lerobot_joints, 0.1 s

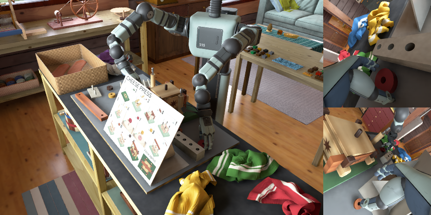R joints 123 14 -20 71 -62 -35 -51, 560 -248 975, 0 0 -100, 29 96 0, 60, tips 12 3 104, 20 76 105, 5 76 106, -8 34 55. L joints 99 -6 28 49 50 -8 14, 673 161 858, 1 1 -100, -80 -60 -1, 68, tips 12 1 105, 19 -79 105, 5 -80 105, -8 -34 56. Torso joints 736. Base. Camera 1566 372 1633, -76 -35 -55, -42 91 0
{"right_j1.pos": 122.8, "right_j2.pos": 14.3, "right_j3.pos": -20.4, "right_j4.pos": 70.8, "right_j5.pos": -62.3, "right_j6.pos": -34.8, "right_j7.pos": -51.2, "right_grip.pos": 75, "right_thumb_x.pos": 12.3, "right_thumb_y.pos": 3.0, "right_thumb_z.pos": 104.4, "right_index_x.pos": 19.9, "right_index_y.pos": 75.8, "right_index_z.pos": 105.1, "right_middle_x.pos": 5.2, "right_middle_y.pos": 75.7, "right_middle_z.pos": 105.5, "right_ring_x.pos": -8.1, "right_ring_y.pos": 33.9, "right_ring_z.pos": 55.2, "left_j1.pos": 99.4, "left_j2.pos": -5.9, "left_j3.pos": 27.5, "left_j4.pos": 49.4, "left_j5.pos": 49.6, "left_j6.pos": -7.9, "left_j7.pos": 13.5, "left_grip.pos": 84, "left_thumb_x.pos": 12.4, "left_thumb_y.pos": 1.0, "left_thumb_z.pos": 104.6, "left_index_x.pos": 19.5, "left_index_y.pos": -79.4, "left_index_z.pos": 105.5, "left_middle_x.pos": 5.0, "left_middle_y.pos": -79.8, "left_middle_z.pos": 105.3, "left_ring_x.pos": -8.2, "left_ring_y.pos": -34.0, "left_ring_z.pos": 55.7, "t1.pos": 736.1, "forward.pos": 0.0, "left.pos": 0.0, "turn_left.pos": 0.0}

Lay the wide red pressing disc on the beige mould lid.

{"right_j1.pos": 122.9, "right_j2.pos": 14.3, "right_j3.pos": -20.5, "right_j4.pos": 71.0, "right_j5.pos": -62.3, "right_j6.pos": -34.7, "right_j7.pos": -51.3, "right_grip.pos": 76, "right_thumb_x.pos": 12.2, "right_thumb_y.pos": 3.0, "right_thumb_z.pos": 104.3, "right_index_x.pos": 20.4, "right_index_y.pos": 76.0, "right_index_z.pos": 105.6, "right_middle_x.pos": 5.2, "right_middle_y.pos": 75.9, "right_middle_z.pos": 105.5, "right_ring_x.pos": -8.1, "right_ring_y.pos": 33.9, "right_ring_z.pos": 55.3, "left_j1.pos": 97.7, "left_j2.pos": -6.1, "left_j3.pos": 27.0, "left_j4.pos": 48.0, "left_j5.pos": 48.9, "left_j6.pos": -7.5, "left_j7.pos": 13.7, "left_grip.pos": 76, "left_thumb_x.pos": 12.4, "left_thumb_y.pos": -3.0, "left_thumb_z.pos": 104.6, "left_index_x.pos": 19.5, "left_index_y.pos": -75.4, "left_index_z.pos": 105.5, "left_middle_x.pos": 5.0, "left_middle_y.pos": -74.8, "left_middle_z.pos": 105.3, "left_ring_x.pos": -8.2, "left_ring_y.pos": -33.4, "left_ring_z.pos": 55.0, "t1.pos": 736.1, "forward.pos": 0.0, "left.pos": 0.0, "turn_left.pos": 0.0}
